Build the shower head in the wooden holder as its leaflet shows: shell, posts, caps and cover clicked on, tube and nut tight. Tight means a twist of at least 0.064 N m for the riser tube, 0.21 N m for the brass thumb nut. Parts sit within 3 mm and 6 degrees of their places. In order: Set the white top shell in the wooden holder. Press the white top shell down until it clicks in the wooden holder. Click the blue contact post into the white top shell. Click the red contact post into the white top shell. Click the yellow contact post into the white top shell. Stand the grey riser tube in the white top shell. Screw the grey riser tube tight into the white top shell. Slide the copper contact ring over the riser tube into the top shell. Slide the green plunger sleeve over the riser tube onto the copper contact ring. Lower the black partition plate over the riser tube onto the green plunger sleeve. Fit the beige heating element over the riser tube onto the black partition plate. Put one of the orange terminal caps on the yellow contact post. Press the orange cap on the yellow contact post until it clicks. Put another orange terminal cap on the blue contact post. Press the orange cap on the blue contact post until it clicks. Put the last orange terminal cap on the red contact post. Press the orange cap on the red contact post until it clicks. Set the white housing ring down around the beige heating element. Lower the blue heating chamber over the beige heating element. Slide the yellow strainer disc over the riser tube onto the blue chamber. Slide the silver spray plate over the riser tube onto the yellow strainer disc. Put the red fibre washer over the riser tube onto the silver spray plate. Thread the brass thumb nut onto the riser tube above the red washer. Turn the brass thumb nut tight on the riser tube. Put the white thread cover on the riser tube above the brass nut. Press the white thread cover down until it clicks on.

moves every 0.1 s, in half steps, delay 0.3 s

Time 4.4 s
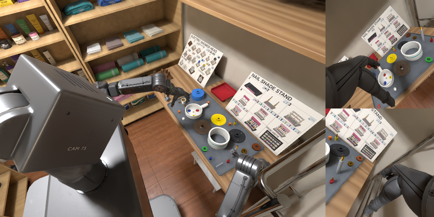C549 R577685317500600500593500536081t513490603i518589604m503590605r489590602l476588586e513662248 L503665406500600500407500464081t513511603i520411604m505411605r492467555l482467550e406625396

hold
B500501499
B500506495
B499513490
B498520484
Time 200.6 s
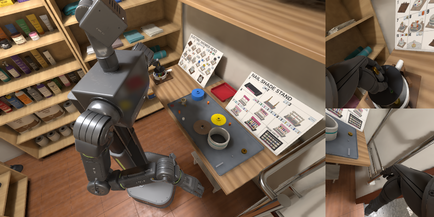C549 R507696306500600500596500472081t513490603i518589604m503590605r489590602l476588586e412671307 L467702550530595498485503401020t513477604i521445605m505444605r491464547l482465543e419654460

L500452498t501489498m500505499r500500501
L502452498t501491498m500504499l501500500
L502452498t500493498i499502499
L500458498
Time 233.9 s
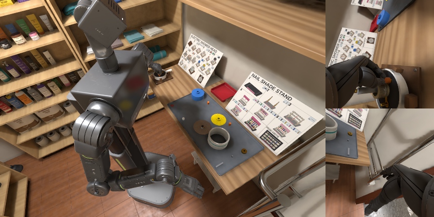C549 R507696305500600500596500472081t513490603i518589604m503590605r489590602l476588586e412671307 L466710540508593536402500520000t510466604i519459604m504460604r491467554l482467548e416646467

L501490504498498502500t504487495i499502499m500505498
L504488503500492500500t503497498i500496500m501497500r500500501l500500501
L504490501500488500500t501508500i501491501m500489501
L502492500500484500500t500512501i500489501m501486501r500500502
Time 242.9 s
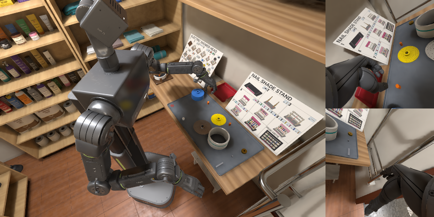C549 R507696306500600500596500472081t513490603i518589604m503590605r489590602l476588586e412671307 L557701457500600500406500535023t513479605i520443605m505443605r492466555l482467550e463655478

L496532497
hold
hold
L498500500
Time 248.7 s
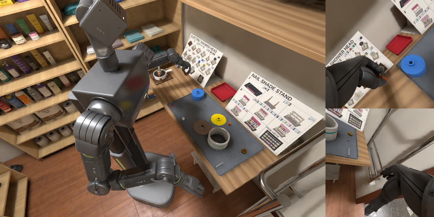C549 R507696306500600500596500472081t513490603i518589604m503590605r489590602l476588586e412671307 L517683503501600500408501460006t513469605i520452606m505451606r491465548l482465544e424648472

L374468614502442500500
L372476613502440500500
L370484613502440500500
L369500611502440500500
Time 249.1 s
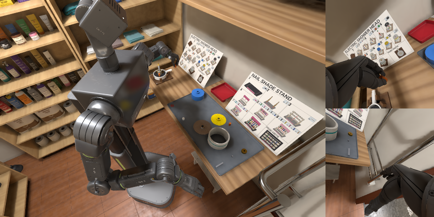C549 R507696306500600500596500472081t513490603i518589604m503590605r489590602l476588586e412671307 L500677520501600500423501436006t513469605i520452606m505451606r491465548l482465544e418645470

L369516607502442500500
L375546597502446502500
L389574585502450502500
L417606562502462502500
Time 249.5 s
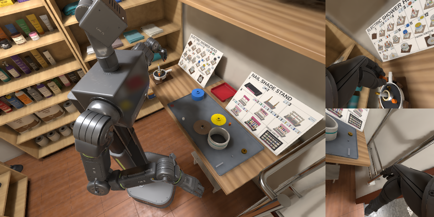C549 R507696306500600500596500472081t513490603i518589604m503590605r489590602l476588586e412671307 L478675539501600501449501414006t513469605i520452606m505451606r491465548l482465544e413643467

L445626538502476500500
L473622518502488500500
L489604504
L496574499
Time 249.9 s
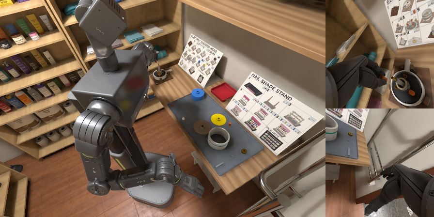C549 R507696306500600500596500472081t513490603i518589604m503590605r489590602l476588586e412671307 L461688553501600501473501404006t513469605i520452606m505451606r491465548l482465544e415645466

L498548498t500490497m500504498
hold
L500510498
Lt500493498i499504499m501504499
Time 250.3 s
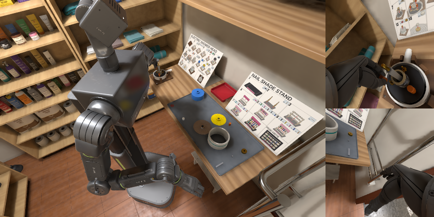C549 R507696306500600500596500472081t513490603i518589604m503590605r489590602l476588586e412671307 L459704554501600501476501403006t513469605i520452606m505451606r491465548l482465544e420651465

Lr500500501
Ll500501501
hold
hold
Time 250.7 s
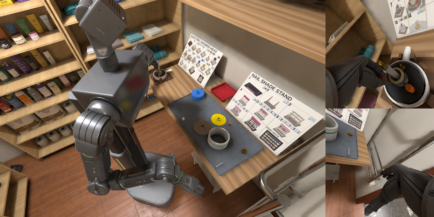C549 R507696306500600500596500472081t513490603i518589604m503590605r489590602l476588586e412671307 L459706554501600501476501403006t513469605i520452606m505450606r491465548l482465544e421652464

hold
hold
L501498496
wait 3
L504502499503498507500
L507504497507498509500
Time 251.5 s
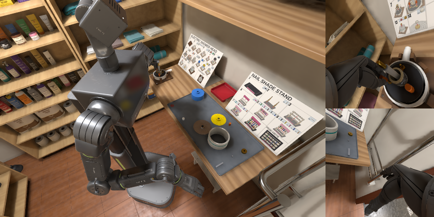C549 R507696306500600500596500472081t513490603i518589604m503590605r489590602l476588586e412671307 L459706554501600501476501403006t513470605i520452606m506450606r491465549l482466545e421652464

L507508497507498509500
L505512497
L502516498
L500518498
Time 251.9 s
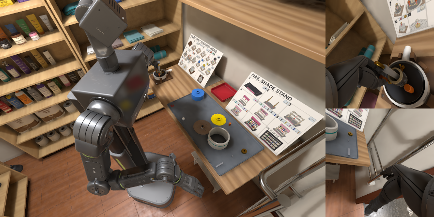C549 R507696306500600500596500472081t513490603i518589604m503590605r489590602l476588586e412671307 L460707554497600503477503403006t513470605i520452606m506450606r491465549l482466545e421653464

L500518498
L500518498
L500512498
hold
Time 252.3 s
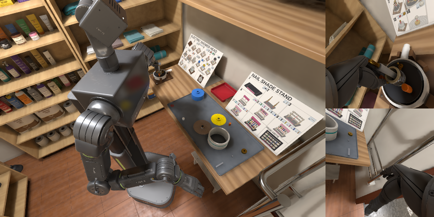C549 R507696306500600500596500472081t513490603i518589604m503590605r489590602l476588586e412671307 L460710554496600504477503403006t513470605i520452606m506450606r491465549l482466545e423654464

hold
Lt501493497m499505497r500500501
hold
Lt501492498
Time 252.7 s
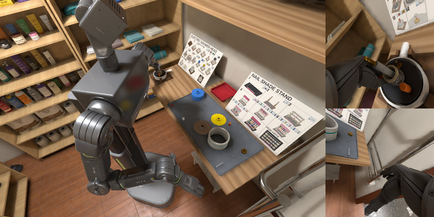C549 R507696306500600500596500472081t513490603i518589604m503590605r489590602l476588586e412671307 L460712554496600504477503403006t513469605i520452606m506450606r491465549l482466545e424654463

Li499504498m500505498
Lr500500499
hold
hold
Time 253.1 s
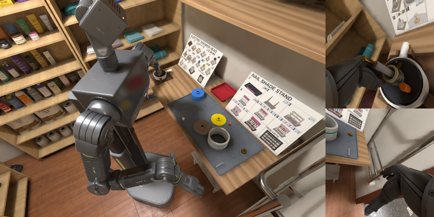C549 R507696306500600500596500472081t513490603i518589604m503590605r489590602l476588586e412671307 L460712554496600504477503403006t513469605i520452606m505450605r492465550l482466545e424654463

Lt501496499i500502499m500503499
Lt500501500i500501500m500501500r500500501
Li500499500m500499500
Lt500502500i500498500m500498500
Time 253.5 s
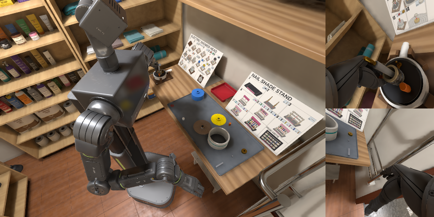C549 R507696306500600500596500472081t513490603i518589604m503590605r489590602l476588586e412671307 L460712554496600504477503403006t513469605i520452605m505450606r492465549l482466545e424654463

Lt500502500i500497500m500498500
Lt500503500i500497500m500497500
Lt500506499i500495500m500495499r500500501l500500501
Lt500504499i499497500m500496499r500501503
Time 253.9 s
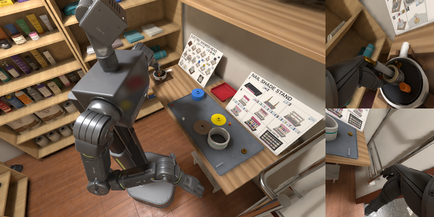C549 R507696306500600500596500472081t513490603i518589604m503590605r489590602l476588586e412671307 L460712554496600504477503403010t513471605i521450605m505448606r492465550l482466545e424654463

Lm500499500r500501504l500500501
Lm500501500r500501503l500500501
L500496498l500500501
L500488500496500497500r500500501l500500501
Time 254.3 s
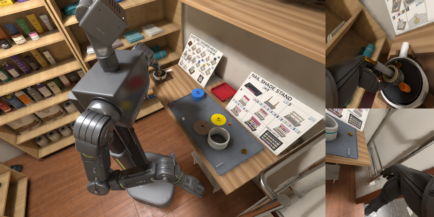C549 R507696306500600500596500472081t513490603i518589604m503590605r489590602l476588586e412671307 L460712554496600504477503403019t513476605i520446605m505444605r492465552l481466546e424654463

L500482502493500495500r500500501l501500501
L500478502491500492500l501500501
L500482502l500500501
L500488500497500495500l500500501
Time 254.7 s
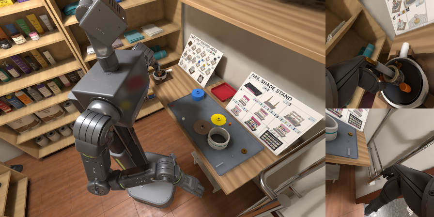C549 R507696306500600500596500472081t513490603i518589604m503590605r489590602l476588586e412671307 L460711554497600503477503403019t513476604i520445605m505445605r492466555l481466547e423654464

Ll500500501
hold
Lt500495500i500505500m500505500l501501501
hold
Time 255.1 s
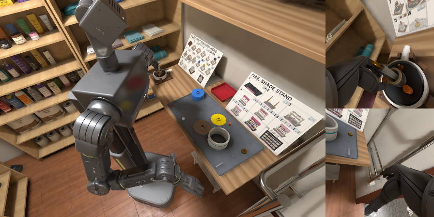C549 R507696306500600500596500472081t513490603i518589604m503590605r489590602l476588586e412671307 L460708555500600500478500403019t513476604i520445605m505445605r492466555l482466548e423652465

Li500506500m500505500
Lt500496500i500506500m500505500
Lt500496500i500506500m500505500
Lt500496500i500506500m500505500
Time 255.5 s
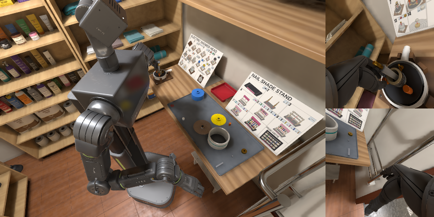C549 R507696306500600500596500472081t513490603i518589604m503590605r489590602l476588586e412671307 L460708554500600500478500403010t513472604i520450606m505450605r492466555l482467550e422652465

Lt500496500m500506500
Lt500496500
L500502498t500495500
L500512498t500495499i499503499m500502499
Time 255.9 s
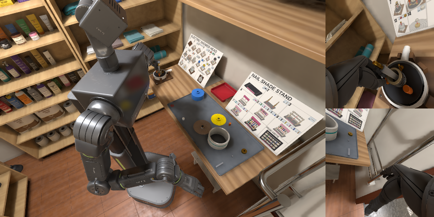C549 R507696306500600500596500472081t513490603i518589604m503590605r489590602l476588586e412671307 L460708554500600500478500403000t513468604i520456606m505455606r492466555l482467550e422652465

L500518498t500492497i499505498m500504498r500500498l500500499
L500524498t500497498i500502499m500501499
L500524498t500491497i499505498m500503499l500499498
Lt500492498i499506498r500499498
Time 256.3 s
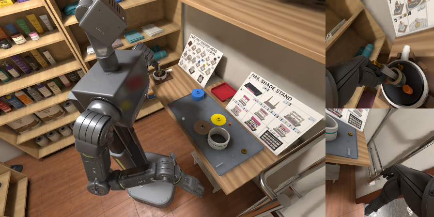C549 R507696306500600500596500472081t513490603i518589604m503590605r489590602l476588586e412671307 L460709555500600500478500403000t513465605i520458606m505459605r492466555l482467550e423652465

Lt501491497i498507498l500499498
Lt501490497m499503500r500500498
L500512500t501489496i498507497r500500498l500500498
L500496500t501488495i498507497m499504499r500500498
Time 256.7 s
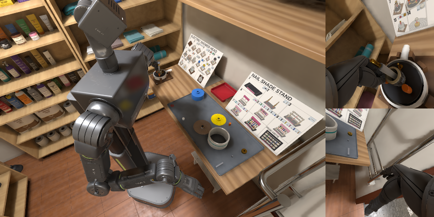C549 R507696305500600500596500472081t513490603i518589604m503590605r489590602l476588586e412671307 L460710554500600501477501403000t513465605i520459605m505461603r492466553l482466547e423653466

L500490500t501490496i498505498m500502499
L500488500t500499498i499497500m501495500r500500502l500500501
Lt500509500i499489501m501487501r500500503l500500503
Lt500511500i500488500m500486501r500500503
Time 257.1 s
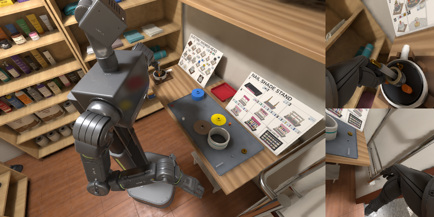C549 R507696306500600500596500472081t513490603i518589604m503590605r489590602l476588586e412671307 L460709554500600500478500403000t513464604i521461605m505461604r492466550l482466545e423653465

Lt500510501i500489500r500500503l500500502
Li500493500
Ll500500501
hold
